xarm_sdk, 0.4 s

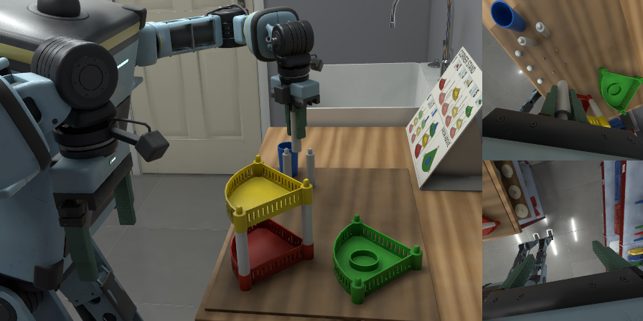R 268 -373 327, 0 0 -100, 0 -100 0, 110. L 434 258 219, 0 0 -100, 71 -71 0, 21. Base. Camera 551 -901 676, -19 89 -41, 98 18 -7
right.set_servo_cartesian([267.6, -373.2, 326.9, -180.0, -0.1, 0.0])
right.set_gripper_position(850)
left.set_servo_cartesian([433.7, 257.7, 218.5, -180.0, -0.3, 44.9])
left.set_gripper_position(162)
base.move(0.0, 0.0, 0.0)

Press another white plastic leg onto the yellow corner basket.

right.set_servo_cartesian([267.7, -373.3, 326.9, -179.9, -0.1, 0.0])
left.set_servo_cartesian([406.7, 158.3, 234.5, -179.9, -0.1, 44.9])
left.set_gripper_position(0)
base.move(0.0, -0.1, 0.0)
